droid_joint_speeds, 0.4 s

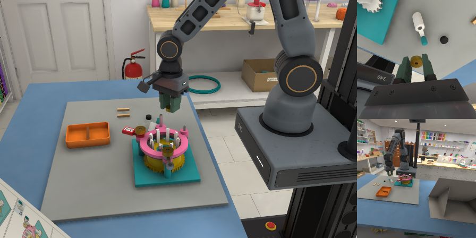R joints 15 15 127 -1 39 -59, 396 -94 77, -1 -1 -100, 71 -71 0, 27. Torso joints 510. Base. Camera 529 799 573, -15 -84 -52, -99 16 3

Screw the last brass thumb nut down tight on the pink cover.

[-0.33, -0.23, 0.09, 0.03, 0.13, -1.47, 1.00, 0.000, 0.000, 0.000, 0.000]
